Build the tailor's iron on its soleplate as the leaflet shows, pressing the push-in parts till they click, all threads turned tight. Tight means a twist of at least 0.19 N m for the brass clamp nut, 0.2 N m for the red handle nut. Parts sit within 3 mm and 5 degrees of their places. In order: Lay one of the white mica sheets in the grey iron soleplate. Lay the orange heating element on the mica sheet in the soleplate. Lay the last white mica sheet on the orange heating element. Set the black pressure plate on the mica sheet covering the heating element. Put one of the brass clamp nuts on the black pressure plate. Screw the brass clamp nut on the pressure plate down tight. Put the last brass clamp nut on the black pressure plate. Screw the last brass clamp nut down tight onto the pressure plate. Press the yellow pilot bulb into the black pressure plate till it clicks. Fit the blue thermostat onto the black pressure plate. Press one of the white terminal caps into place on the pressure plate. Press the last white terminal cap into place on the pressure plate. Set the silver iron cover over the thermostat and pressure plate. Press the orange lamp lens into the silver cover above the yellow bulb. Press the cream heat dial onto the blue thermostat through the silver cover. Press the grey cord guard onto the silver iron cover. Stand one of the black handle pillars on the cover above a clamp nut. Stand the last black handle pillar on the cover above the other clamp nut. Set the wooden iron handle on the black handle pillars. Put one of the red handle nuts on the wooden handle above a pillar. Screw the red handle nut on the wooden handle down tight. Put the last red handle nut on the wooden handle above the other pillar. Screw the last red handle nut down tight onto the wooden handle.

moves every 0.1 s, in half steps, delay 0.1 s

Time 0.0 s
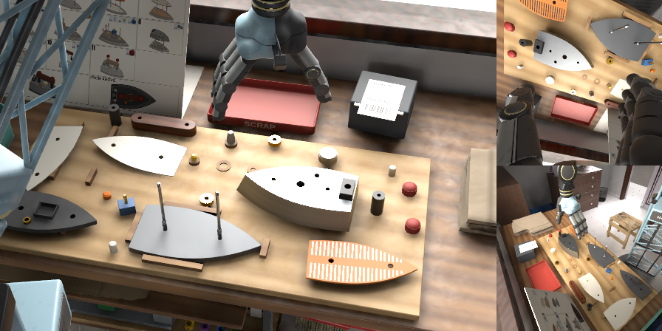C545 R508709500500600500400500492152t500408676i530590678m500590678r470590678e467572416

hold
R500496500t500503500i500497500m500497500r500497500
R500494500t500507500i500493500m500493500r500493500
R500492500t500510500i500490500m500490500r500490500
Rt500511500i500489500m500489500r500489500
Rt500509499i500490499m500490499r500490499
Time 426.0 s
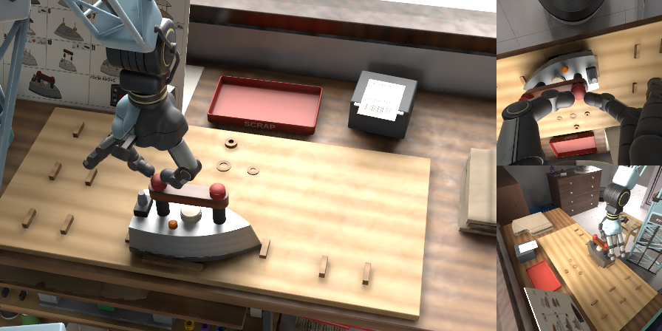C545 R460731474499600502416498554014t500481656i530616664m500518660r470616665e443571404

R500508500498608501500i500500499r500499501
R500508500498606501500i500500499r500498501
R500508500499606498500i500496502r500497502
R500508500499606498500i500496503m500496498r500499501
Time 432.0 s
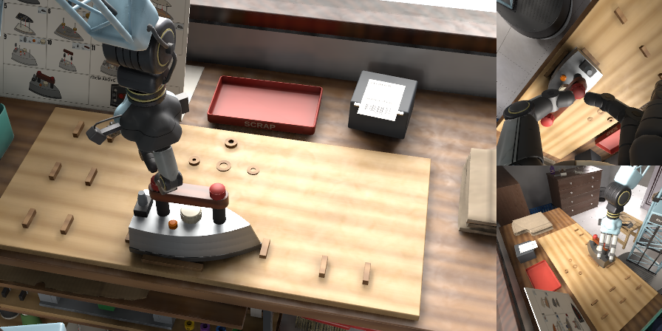C545 R460730474499600502445498584014t500480658i530625657m500518660r470624658e436570406

R499500498500400500500
R499500498500398500500
R499500498501396502500
R499500498501396502500
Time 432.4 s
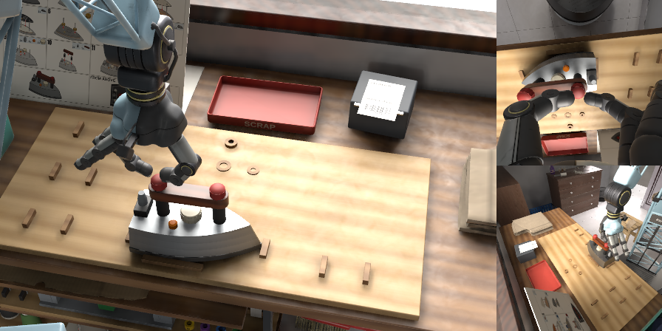C545 R460730473499600501404499527014t500480658i530625657m500518660r470624658e443570404

R500502497500396500500
R500508500500394500500
R502516499500392500500
R502514499500418500500
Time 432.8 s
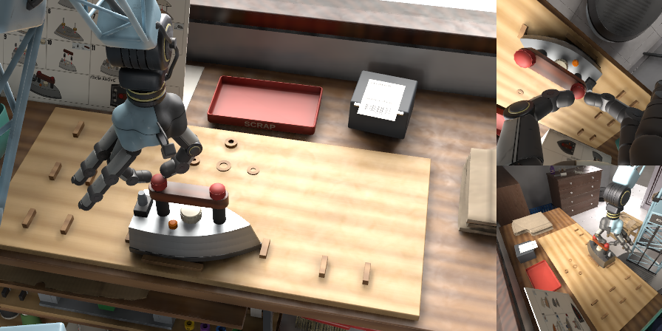C545 R460731473499600500410499456014t500480658i530625657m500518660r470624658e450572401

R499510498500458500500
Rm500499500
hold
Rt500498503
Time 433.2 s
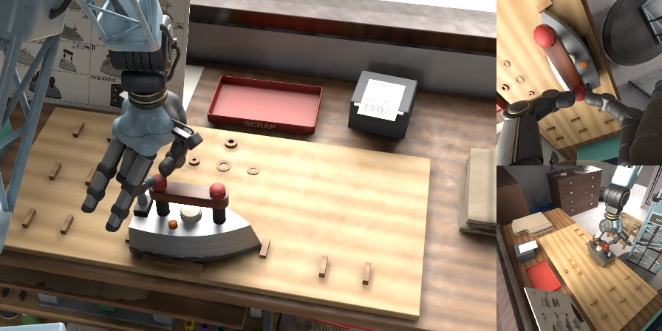C545 R460731473499600499434499425014t500481656i530625657m500518660r470624658e454573400

R496508501498512501500t500498504
R496508501498548501500
R496510501500586500500m500498499
R496510501500606500500t500497505
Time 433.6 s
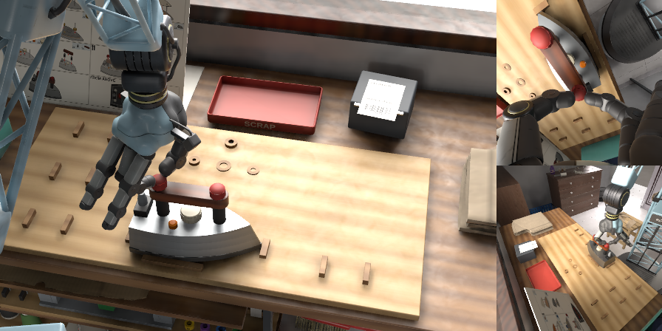C545 R460731473499600499425499434014t500481656i530625657m500518661r470624658e453573401

R497510500498610501500
R499510498498610501500t500497505
R499510498498610501500t500497506
R497512500500608500500
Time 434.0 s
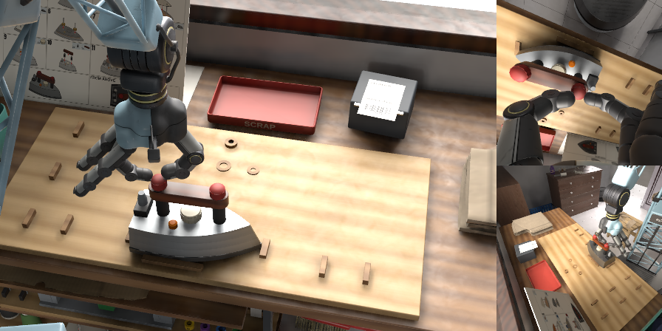C545 R460731474499600500400499500013t500481656i530625657m500518660r470624658e446571404

R499512498500608500500t500496506
R497512500498608501500m500499500
R497512500498608501500
R497514500500608500500
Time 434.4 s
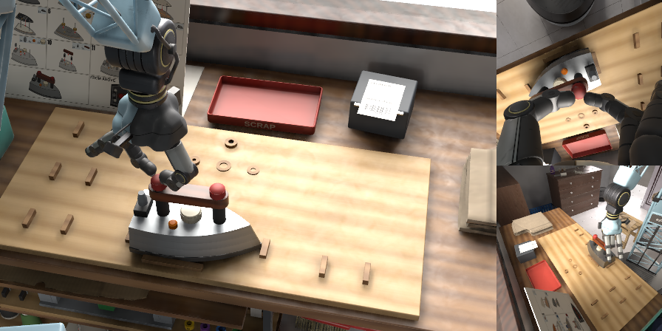C545 R461731474499600501426499567013t500481657i530625657m500517660r470624658e439570406

R497514500500608500500t500495506
R497514500500608500500
R498514501500608500500
R498514501500610500500t500495507
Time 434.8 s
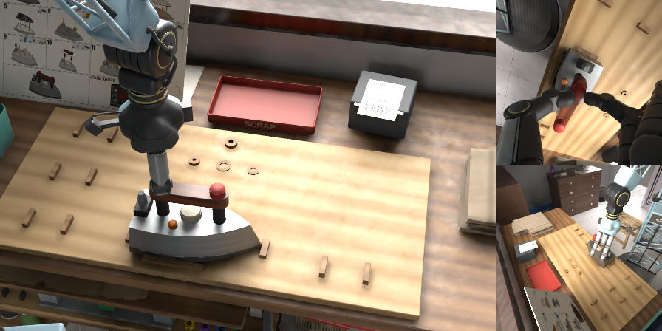C545 R461731474500600501490499599013t500481657i530625657m500517660r470624658e432570409

R498514501500610500500m500500501
R498512501502608499500
R498508501502608499500t500494507
R498504501502594499500m500500499
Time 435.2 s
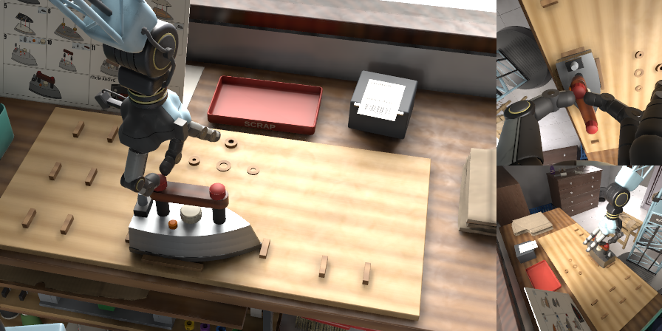C545 R461731473500600501559499580013t500481657i530625657m500517661r470624658e425571412

R500502503499528498500m500500499
R500500503499452498500t500495505
R500500503500406500500t500496503
R498502501503398500500t500499499
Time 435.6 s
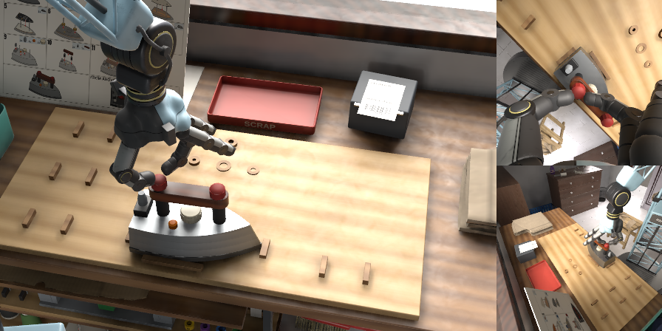C545 R461730474501600500575499566016t500478662i530625657m500517660r470624658e422571412

R498500501503398500500t500501497
R498500501502400499500t500502496
R500500500500400500500t500503497
R497500500500400500500
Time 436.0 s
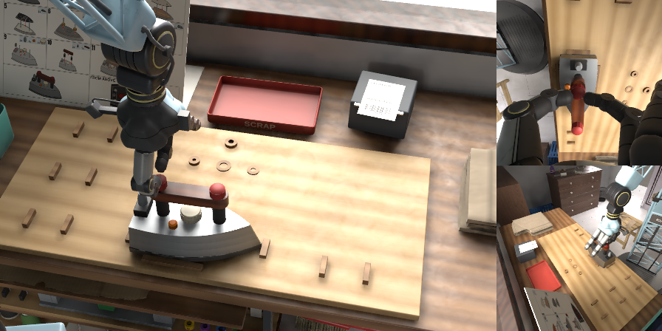C545 R461730474500600502514498599016t500478660i530625657m500517660r470624658e429570409

R497500500500400500500
R497498500500400500500t500501499
R499500498501400502500
R500500500501400502500
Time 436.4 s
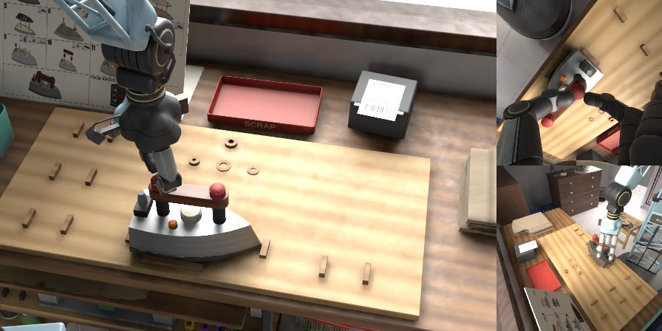C545 R460730474500600501447499585014t500480658i530625657m500517660r470624658e435570407

R500500497500398500500
R499500498500396500500
R499500498500396500500
R502500499500396500500
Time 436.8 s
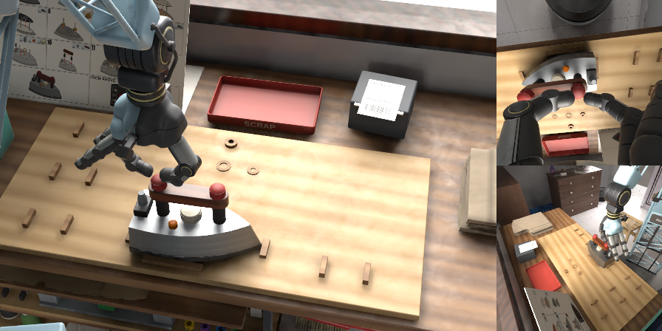C545 R460730473499600501404499529013t500480658i530625657m500517660r470624658e442570404

R502502499500396500500
R499504498500394500500
R500506497501392502500
R500508500501436502500
